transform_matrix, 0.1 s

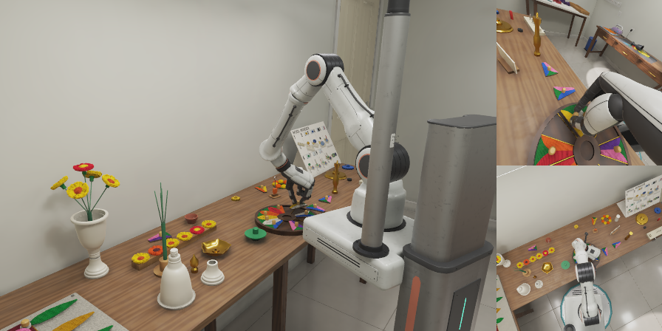R 564 -107 70, 19 -11 -98, -52 -86 0, 3, tips 22 47 177, 23 79 179, 9 63 92, -14 60 82, -31 58 74. Base. Camera -628 860 681, 82 -49 -29, -51 -86 1
matrix: 0.836 -0.517 0.185 0.564 -0.504 -0.856 -0.114 -0.107 0.217 0.002 -0.976 0.070; gripper: 0.003; thumb: 0.022 0.047 0.177; index: 0.023 0.079 0.179; middle: 0.009 0.063 0.092; ring: -0.014 0.060 0.082; little: -0.031 0.058 0.074
base: 0.000 0.000 0.000

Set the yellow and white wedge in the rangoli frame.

matrix: 0.838 -0.513 0.185 0.564 -0.500 -0.858 -0.114 -0.108 0.217 0.003 -0.976 0.070; gripper: 0.000; thumb: 0.022 0.052 0.175; index: 0.023 0.073 0.177; little: -0.030 0.058 0.074
